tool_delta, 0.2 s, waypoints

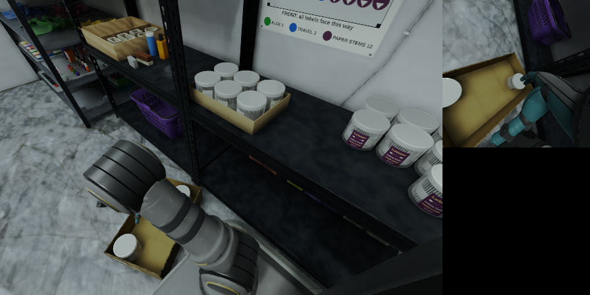R -282 702 352, 5 96 -27, 5 27 96, 81, tips 13 -24 96, 17 102 96, 3 103 97. Base. Head -48 47. Camera 987, 0 73 69, 100 0 0

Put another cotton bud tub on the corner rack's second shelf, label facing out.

R554494573485497471500t500500500m500500501 E500500
